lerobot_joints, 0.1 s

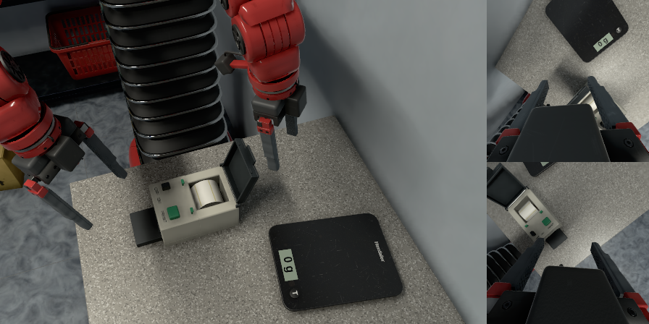R joints 62 31 -30 5 20 -34 -39, 682 -233 1132, 13 31 -94, 69 -71 -14, 80. L joints -60 31 30 5 -13 -35 42, 670 63 1120, 6 15 -99, 70 -71 -6, 67. Torso joints 808. Camera 1078 -157 1693, -56 21 -80, 33 94 2
{"right_j1.pos": 62.4, "right_j2.pos": 30.5, "right_j3.pos": -30.3, "right_j4.pos": 5.2, "right_j5.pos": 20.2, "right_j6.pos": -34.4, "right_j7.pos": -38.7, "right_grip.pos": 100, "left_j1.pos": -60.4, "left_j2.pos": 31.2, "left_j3.pos": 29.5, "left_j4.pos": 4.7, "left_j5.pos": -12.6, "left_j6.pos": -35.5, "left_j7.pos": 41.7, "left_grip.pos": 84, "t1.pos": 808.1}

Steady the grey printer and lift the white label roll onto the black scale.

{"right_j1.pos": 64.2, "right_j2.pos": 28.4, "right_j3.pos": -30.3, "right_j4.pos": 5.3, "right_j5.pos": 19.3, "right_j6.pos": -34.0, "right_j7.pos": -51.9, "right_grip.pos": 100, "left_j1.pos": -62.1, "left_j2.pos": 32.4, "left_j3.pos": 27.6, "left_j4.pos": 3.3, "left_j5.pos": -18.0, "left_j6.pos": -34.8, "left_j7.pos": 56.6, "left_grip.pos": 84, "t1.pos": 805.6}
